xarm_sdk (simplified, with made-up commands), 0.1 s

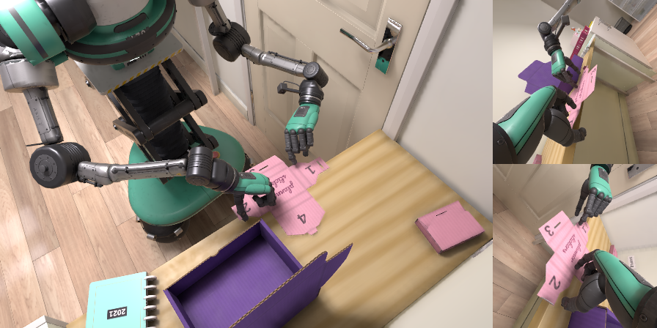R 593 -15 19, 37 -12 -92, 15 99 -7, 43, tips 15 8 124, 15 87 125, 6 44 74, -10 40 66, -22 39 60. L 544 174 10, 51 -30 -81, -17 88 -44, 28, tips 15 -17 124, 15 -77 126, 6 -44 75, -10 -41 66, -22 -39 59. Base. Camera 909 -230 792, -47 30 -83, 64 77 -9
right.set_servo_cartesian([592.7, -15.0, 18.6, -175.5, 22.7, 172.9])
right.set_gripper_position(379)
right.move_thumb(15.0, 7.5, 124.4)
right.move_index(14.9, 87.2, 125.3)
right.move_middle(6.3, 43.6, 74.2)
right.move_ring(-9.9, 40.1, 66.1)
right.move_little(-21.6, 39.0, 59.7)
left.set_servo_cartesian([543.8, 174.0, 9.6, -151.6, 23.7, -156.9])
left.set_gripper_position(247)
left.move_thumb(15.0, -17.2, 124.3)
left.move_index(15.0, -76.6, 125.5)
left.move_middle(6.2, -43.7, 74.5)
left.move_ring(-9.8, -40.5, 66.3)
left.move_little(-21.5, -39.1, 59.3)
base.move(0.0, 0.0, 0.0)

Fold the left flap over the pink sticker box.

right.set_servo_cartesian([593.1, -18.1, 10.9, -174.2, 22.3, 173.2])
right.set_gripper_position(356)
right.move_thumb(15.1, 7.1, 124.3)
right.move_index(16.9, 81.1, 125.5)
right.move_middle(6.2, 43.6, 74.9)
right.move_ring(-10.0, 40.5, 66.3)
right.move_little(-21.4, 39.1, 59.7)
left.set_servo_cartesian([560.2, 171.1, 8.3, -145.6, 23.4, -153.5])
left.set_gripper_position(184)
left.move_thumb(15.0, -22.2, 124.3)
left.move_index(15.0, -71.4, 125.5)
left.move_middle(6.1, -43.7, 74.6)
left.move_ring(-9.6, -40.1, 66.6)
left.move_little(-21.3, -39.1, 59.2)
base.move(0.1, 0.0, 0.0)
